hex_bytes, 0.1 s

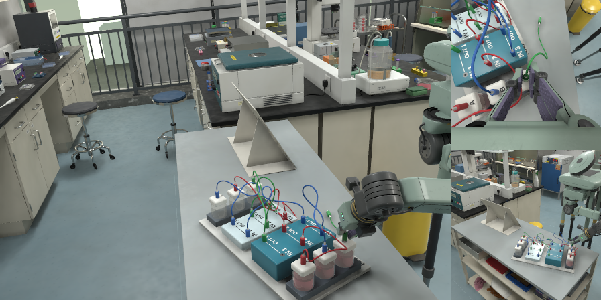R 246 619 852, -9 77 63, 99 1 13, 11. Base. Camera 750, -3 41 91, 100 8 0

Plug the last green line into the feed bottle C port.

7E57FE8298007FD7F2F45800800800
